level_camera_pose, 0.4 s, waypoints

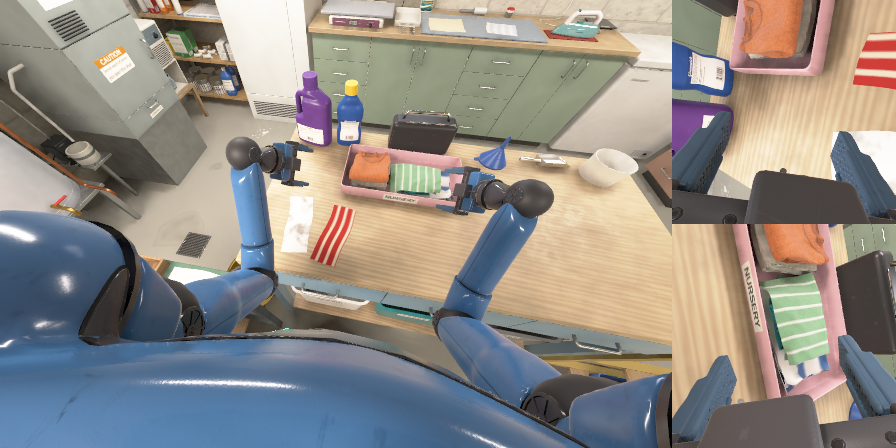R 320 497 427, -24 68 69, 16 -68 72, 92. L -94 497 517, 50 68 53, -15 67 -72, 91. Base. Camera 703, 0 85 53, 100 0 0
R580624357476568569516432572092 L476624379550568553485567428091 B500500500

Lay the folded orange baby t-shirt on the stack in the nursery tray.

R583624346477566572515429569092 L471624370551566556485571431094
